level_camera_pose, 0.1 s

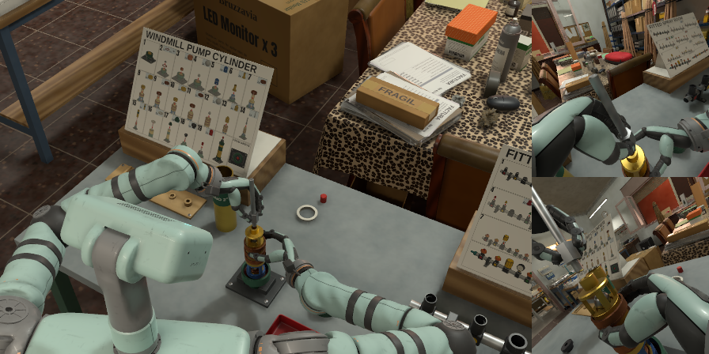R -35 1068 887, -92 22 32, 33 0 94, 40, tips 14 14 104, 20 67 105, 6 67 105. L -42 963 889, 39 85 -35, -67 0 -74, 13, tips 12 -27 104, 20 -53 105, 5 -52 104. Base. Camera 1214, -1 69 72, 100 1 0
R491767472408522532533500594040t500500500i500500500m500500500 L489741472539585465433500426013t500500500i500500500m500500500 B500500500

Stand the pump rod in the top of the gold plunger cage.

R491767472408522532533500594025t500519496i499488498m500489497 L489741472538588470433504426000t502489497i499507498m500504498
